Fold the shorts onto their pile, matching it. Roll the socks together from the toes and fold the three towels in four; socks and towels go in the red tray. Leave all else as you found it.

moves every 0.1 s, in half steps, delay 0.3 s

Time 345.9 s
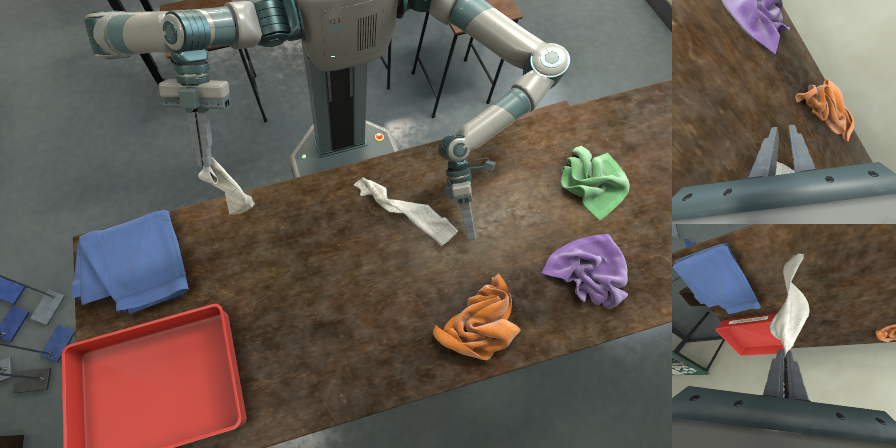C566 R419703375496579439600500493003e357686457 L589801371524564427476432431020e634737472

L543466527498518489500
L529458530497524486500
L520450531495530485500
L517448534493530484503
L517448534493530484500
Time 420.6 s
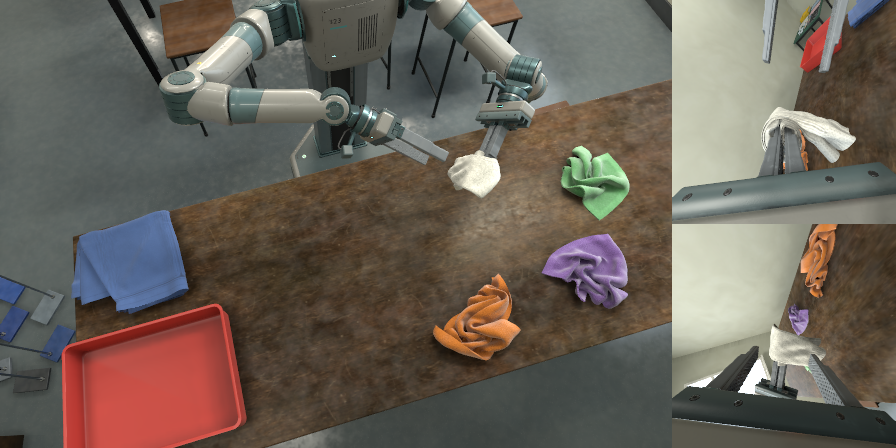C566 R549722389587540473475585546092e406694415 L577732385459533415449569551004e636773490

hold
hold
hold
hold
hold
hold
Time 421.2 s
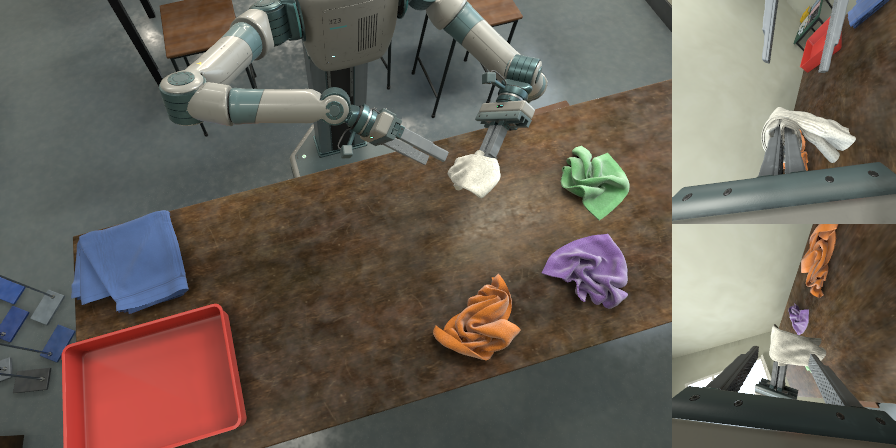C566 R549722389588540473475586545092e405694415 L577732385459533415449569551004e636773490

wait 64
R514504497500500500503
R531510493500500500505
R543516489
R546516488498500499503e548512482
R544518487e547510484
R543516489
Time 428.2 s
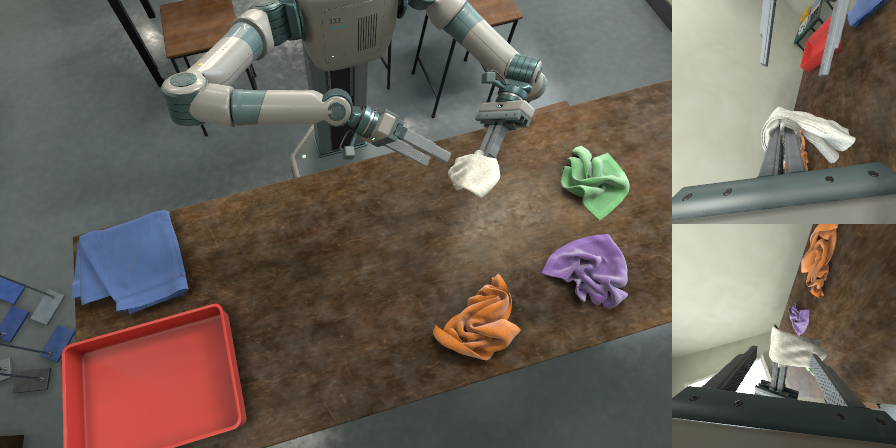C566 R551723388588540473475585545097e408695414 L577732385459533415449569551004e636773490

R543516489
R543516489
R543518489
R543518489500500500497
R541520488e549512489
